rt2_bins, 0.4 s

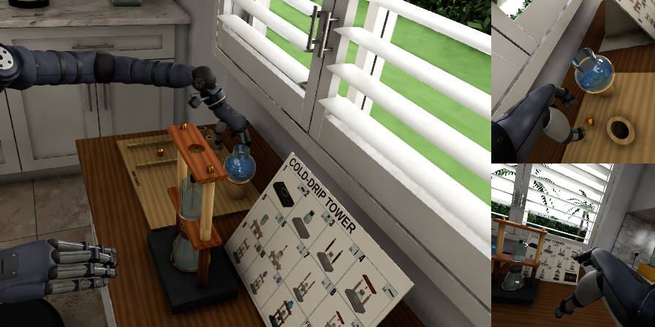R 578 -166 1040, 30 61 -73, 77 30 57, 96, tips 15 -12 123, 21 106 124, 4 106 125, -13 107 122, -28 104 102. L 579 546 863, 0 0 -100, -100 0 0, 49, tips 15 -15 125, 24 -79 126, 6 -78 125, -10 -40 66, -21 -39 59. Base. Camera 916 -548 1562, -21 81 -55, 94 31 10

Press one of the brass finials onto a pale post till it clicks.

0 128 128 128 128 128 128 0 128 128 128 128 128 128 128 128 128 128 128 128 128 128 128 127 129 114 128 128 128 125 128 128 128 128 128 128 128 128 128 128 128 128 128 128 128 128 128 128
